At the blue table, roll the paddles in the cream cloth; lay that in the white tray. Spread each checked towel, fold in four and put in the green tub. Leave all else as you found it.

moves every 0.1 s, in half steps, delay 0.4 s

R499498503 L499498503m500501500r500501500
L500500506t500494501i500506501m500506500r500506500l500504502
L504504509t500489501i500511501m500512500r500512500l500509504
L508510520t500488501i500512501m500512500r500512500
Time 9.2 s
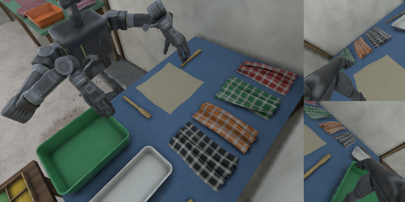C552 R430642358500600500575500434096t515488623i521606624m504606625r487607622l472604602e344626349 L513632420500600500425500566096t515512623i521394624m504394625r487393622l472396602e504627502

L514518529t500487500i500512500m500512500r500512500l500504502
L519526542t500488500i500511500m500512500r500512500l501506503
L525532550t500488500i500510500m500512500r500512500l501511503
L529536559500502500500t500488500i500511500m500512500r500512500l500515502
L533542564t500497500i500501500m500501500r500505500l500509500
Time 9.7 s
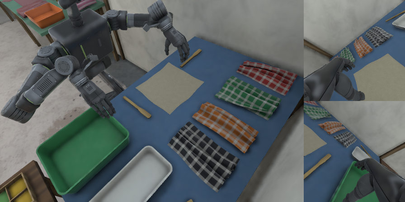C552 R430642358500600500575500434096t515488623i521606624m504606625r487607622l472604602e344626349 L514634423500600500425500566074t515498625i521409626m504408625r488408622l472404606e505629505

L538548571500502500500t501485498i500508499m500503499r500504500l500506500
L539548573t500499500i500505500m500504500r500503500l500502500
L540550576t500498500l500503500
L539552579500502500500t500495500i500503500m500501500
L539554579t501481496i500509498m500503499
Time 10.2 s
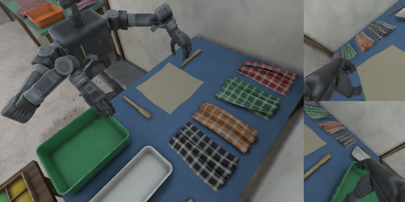C552 R430642358500600500575500434096t515488623i521606624m504606625r487607622l472604602e344626349 L522644437500600500426500567047t515482624i521421625m504420625r488422622l472420609e504635522

L541552578t500502500i500499500m500501500e469496588
L539550575500502500500t499508501
L538546571
L534544566
L530540561
